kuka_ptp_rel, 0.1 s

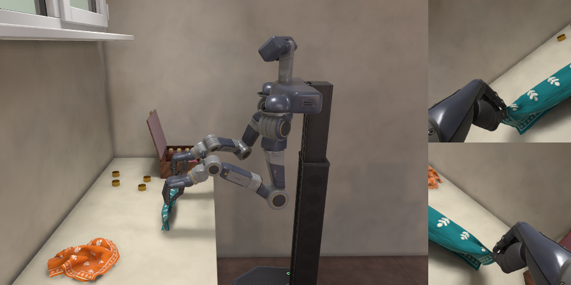R joints 17 31 -69 98 -14 -70 52, 533 12 929, 36 5 -93, 92 12 36, 0, tips 16 35 123, 21 47 125, 4 42 123, -12 47 122, -27 49 110. L joints 47 0 -33 116 6 -58 -7, 496 280 929, 36 5 -93, -92 -13 -36, 0, tips 16 -35 123, 21 -47 125, 3 -45 124, -13 -47 122, -28 -49 109. Torso joints 613. Base. Camera 181 1463 1542, 10 -95 -29, -99 -11 0

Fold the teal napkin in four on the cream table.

R: PTP_REL {A1 1.15, A2 -1.90, A3 -0.95, A4 0.51, A5 -1.18, A6 0.48, A7 -0.19}
L: PTP_REL {A1 0.23, A2 -1.99, A3 0.65, A4 0.34, A5 0.28, A6 0.64, A7 -1.61}
